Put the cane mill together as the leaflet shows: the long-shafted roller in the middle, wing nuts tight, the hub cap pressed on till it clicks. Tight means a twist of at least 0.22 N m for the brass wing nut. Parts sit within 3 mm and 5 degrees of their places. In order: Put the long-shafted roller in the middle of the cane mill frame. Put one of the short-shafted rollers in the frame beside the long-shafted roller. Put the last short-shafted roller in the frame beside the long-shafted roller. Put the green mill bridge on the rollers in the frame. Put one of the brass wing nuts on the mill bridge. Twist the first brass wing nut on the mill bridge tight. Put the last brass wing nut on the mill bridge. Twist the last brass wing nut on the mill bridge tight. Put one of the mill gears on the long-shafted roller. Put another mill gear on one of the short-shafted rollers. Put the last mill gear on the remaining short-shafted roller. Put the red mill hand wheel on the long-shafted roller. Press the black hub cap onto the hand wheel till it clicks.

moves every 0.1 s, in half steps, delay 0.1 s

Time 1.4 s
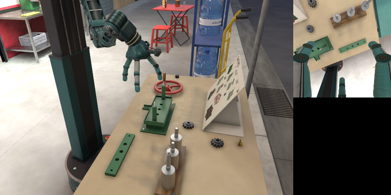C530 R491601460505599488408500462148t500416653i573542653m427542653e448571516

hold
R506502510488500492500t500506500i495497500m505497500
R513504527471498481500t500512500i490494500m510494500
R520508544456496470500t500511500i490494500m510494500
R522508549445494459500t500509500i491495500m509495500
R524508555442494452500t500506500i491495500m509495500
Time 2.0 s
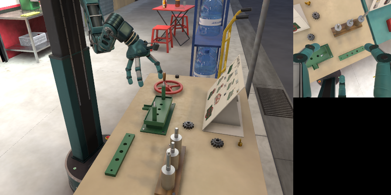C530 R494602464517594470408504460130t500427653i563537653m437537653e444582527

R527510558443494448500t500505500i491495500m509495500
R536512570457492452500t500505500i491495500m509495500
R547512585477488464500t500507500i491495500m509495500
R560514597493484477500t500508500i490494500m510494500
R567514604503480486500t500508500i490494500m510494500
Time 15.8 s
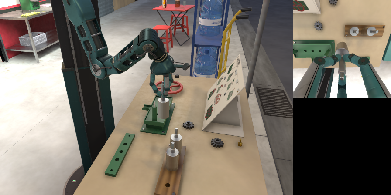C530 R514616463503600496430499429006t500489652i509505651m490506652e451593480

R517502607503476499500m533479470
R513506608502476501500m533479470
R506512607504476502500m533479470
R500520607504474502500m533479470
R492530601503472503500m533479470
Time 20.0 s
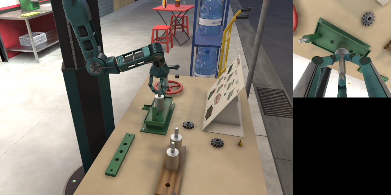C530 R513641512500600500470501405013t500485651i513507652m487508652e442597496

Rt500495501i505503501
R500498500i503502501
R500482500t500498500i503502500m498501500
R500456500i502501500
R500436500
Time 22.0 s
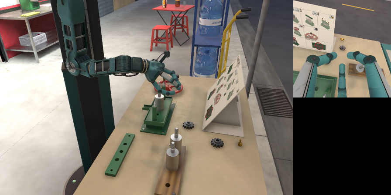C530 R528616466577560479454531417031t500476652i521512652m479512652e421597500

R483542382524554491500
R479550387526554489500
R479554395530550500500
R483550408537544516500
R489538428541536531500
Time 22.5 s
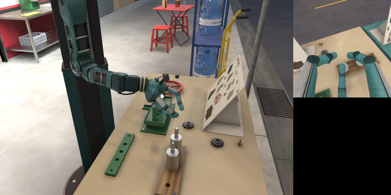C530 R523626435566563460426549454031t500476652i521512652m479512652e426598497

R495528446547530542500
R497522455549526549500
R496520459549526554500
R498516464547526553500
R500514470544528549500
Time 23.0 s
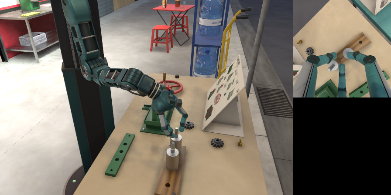C530 R520635420527594479404527495032t500476652i521512652m479512652e443595479

R500512480531522535500
R499514493514514517500
R497512501504506506500
R497506501
hold
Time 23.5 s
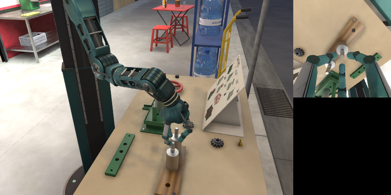C530 R519639416500600501401500514032t500476652i521512652m479512652e456587466

hold
hold
hold
hold
R499498502500490500500
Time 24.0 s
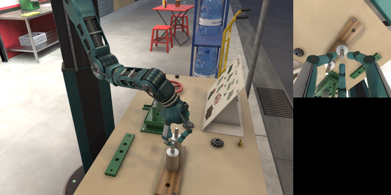C530 R519640416500600500401500514032t500476652i521512652m479512652e456587466

R501500503500478500500
R502500501501470498500
R500502500501466498500
R500502500500464500500
R502506501500466500500
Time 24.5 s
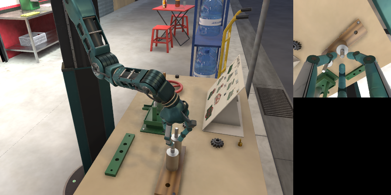C530 R519640417500600500400500494032t500476652i521512652m479512652e457586464

R500518500500478500500
R499534502500488500500
R499538502
R500534500
R501520498
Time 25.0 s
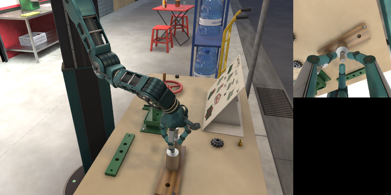C530 R519646417500600500403500476032t500476652i521512652m479512652e458584462

hold
hold
hold
Rt500505500i496498500m503498500
hold
Rt500505500i496498500
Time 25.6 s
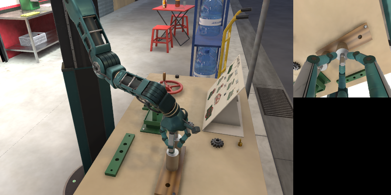C530 R520648417500600500403500476030t500477652i520512652m480512652e458584461

Rt500505500i496498500m503498500
Rt500504500i496498500m503498500
Rt500505500i496498500m503498500
Rt500505500i496498500m503498500
Rt500505500i496498500m503498500
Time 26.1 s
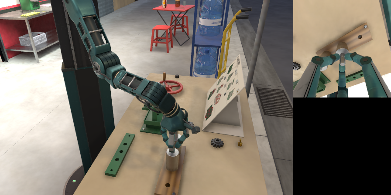C530 R520648417500600500403500476016t500485652i514508652m485509652e458584461

Rt500505500i496497500m503498500
Rt500499500i500500499m504498501
Ri500500499m501499500
Rt500512494i485491491m513493492
Rt500522488i474485483m523487483
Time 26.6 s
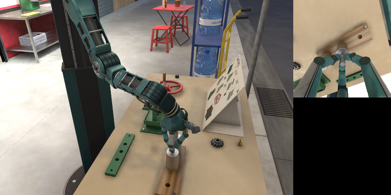C530 R520648417500600500403500476011t500487653i512507652m488507653e458584461

Rt500520489i476486484
Rt500521487i474485481m524486482
hold
Ri474485481
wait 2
R497476501
R497456503
R491438507499492497500t500523486i472484478m525485480
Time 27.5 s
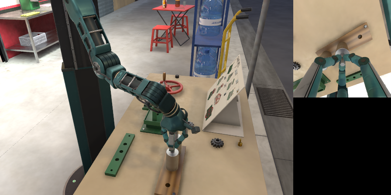C530 R519648417500600500403500476007t500490652i510506652m489506652e458585462

R479426519499484497500t500525484i469483475m528484477
R465424542499478497500t500528481i466481471m531482473
R460426563498474499500t500529480i465480469m532481471
R464434580500472500500
R474436591501472498500i465481469
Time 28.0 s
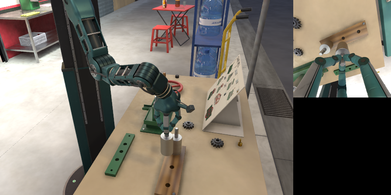C530 R513632425502600499407501462006t500490652i510506652m489506651e453589467

R485442596501474498500
R496448601500474500500
R504454602500474500500
R512458603501474498500
R519464604501474498500
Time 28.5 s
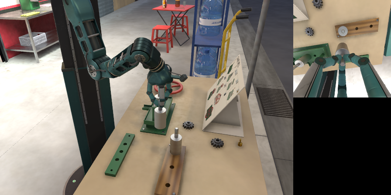C530 R510619450503600498419502441006t500490652i510506652m489506651e449593478

R522468605503474499500
R525472604503474499500
R529474604503474499500m532482472
R532478603500474500500
R534484604500474500500
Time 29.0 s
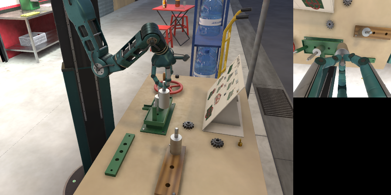C530 R516612477504600500436503423006t500490652i510506652m489506651e453593485

R534490604503472499500i465481468
R532494603503470499500i465481469m532482473
R526500602502468501500i465481469
R520508600500468500500i465481469
R510520593500466500500i464481468
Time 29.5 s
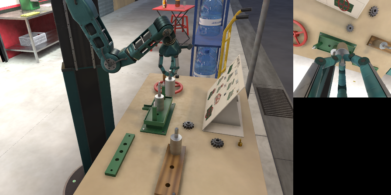C530 R525612504503600501458502409006t500490652i510506652m489506651e460591493

R494530585501464503500i464481468m532482473
R473544567501464503500i464481468m532482473
R456556546499466502500i464481468m532482473
R452560525499470502500i464481468m532482473
R457556508499476502500i464481468m532482473
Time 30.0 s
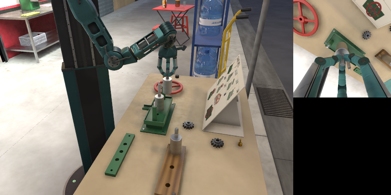C530 R522624525501600501489501401006t500490652i510506652m489506651e459592499

R473542502500486500500i464481468m532482473
R489528500500492500500i464481468m532482473
R498512499i464481468m532482473
Ri464482468m532482473
Ri464482468m532482473
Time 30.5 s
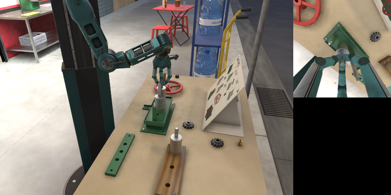C530 R516636526500600500502500400006t500490652i510506652m489506651e453594499

Ri464482468m532482473
Ri464482468m532482473
Ri464482468m532482473
Ri464482468m532482474
Ri464482468m532482474
